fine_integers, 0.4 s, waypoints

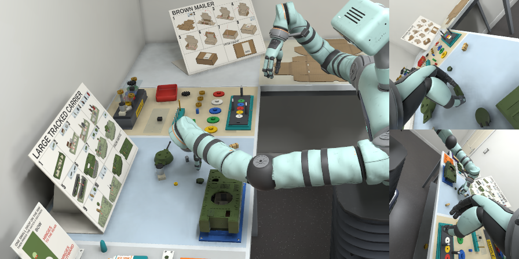R 392 -350 202, 0 0 -100, 53 85 0, 26, tips 12 20 104, 18 59 105, 4 59 106. L 625 -50 34, 0 0 -100, 0 100 0, 15, tips 13 -20 104, 12 -58 105, 5 -37 58. Base. Camera 384 1183 919, 17 -84 -52, -99 -14 -9
39199,-35020,20231,-8650,-30191,-1,2600,1246,2038,10420,1759,5911,10491,382,5886,10560,62452,-5005,3365,29,31410,-22,1478,1273,-1982,10431,1222,-5768,10520,538,-3671,5767,0,0,0

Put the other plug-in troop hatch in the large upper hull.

39176,-34989,20190,-8675,-30197,46,2625,1237,2014,10424,1754,5851,10466,383,5942,10479,61186,-2012,9774,31,31410,-4,27,1291,-2521,10338,1276,-5275,10426,529,-3670,5818,-41,53,4
